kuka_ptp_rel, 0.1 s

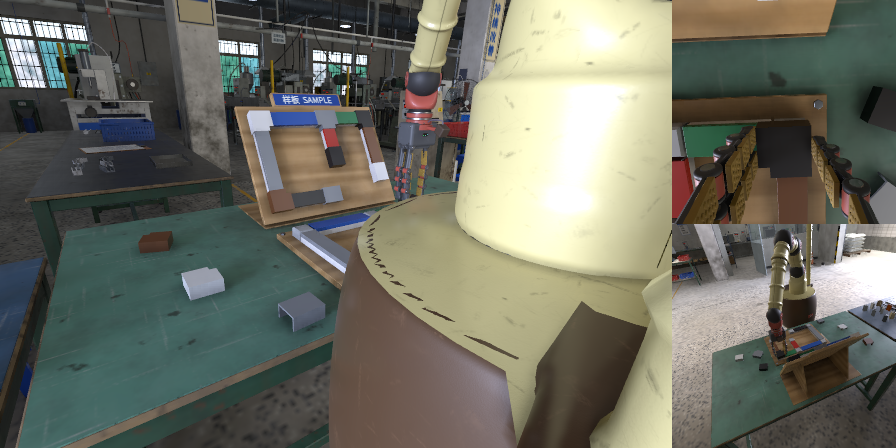R joints 52 33 33 74 0 41 -37, 430 -506 73, -1 0 -100, -26 -97 0, 53. Torso joints 287. Base. Camera 9 290 307, 61 -71 -36, -75 -66 2

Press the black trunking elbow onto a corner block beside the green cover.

PTP_REL {A1 0.04, A2 -0.03, A3 -0.05, A4 -0.02, A5 0.01, A6 0.10, A7 -0.04}
GRIP(43.7)
